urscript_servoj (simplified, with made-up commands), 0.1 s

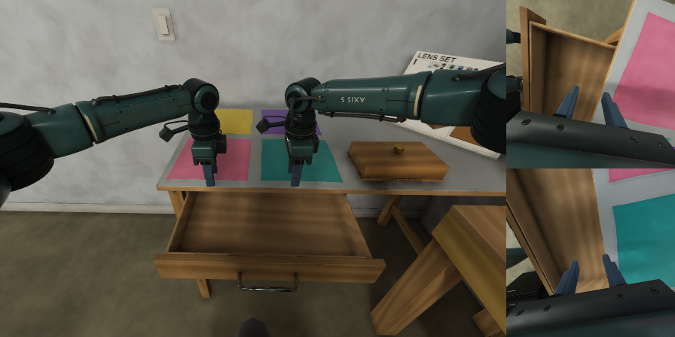R joints 105 17 -116 68 -68 77 -45, 560 -105 927, -1 -1 -100, 100 0 -1, 44. L joints 93 20 -93 69 93 -89 -41, 560 109 925, 0 0 -100, 100 1 0, 43. Torso joints 353. Base. Head 0 38. Camera 114 1 1294, 79 0 -61, 0 -100 0
right: servoj([1.8360, 0.2880, -2.0275, 1.1904, -1.1857, 1.3403, -0.7784])
right: rq_move(154)
left: servoj([1.6147, 0.3566, -1.6314, 1.1990, 1.6294, -1.5455, -0.7227])
left: rq_move(156)
set_torso([0.353])
set_base([0.000, 0.000, 0.0000])
set_head([0.0004, 0.6608])

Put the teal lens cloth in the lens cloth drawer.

right: servoj([1.8326, 0.2877, -2.0273, 1.1846, -1.1850, 1.3403, -0.7835])
left: servoj([1.6132, 0.3510, -1.6322, 1.1904, 1.6294, -1.5460, -0.7259])
set_base([0.019, -0.016, -0.0035])
set_head([0.0021, 0.6614])
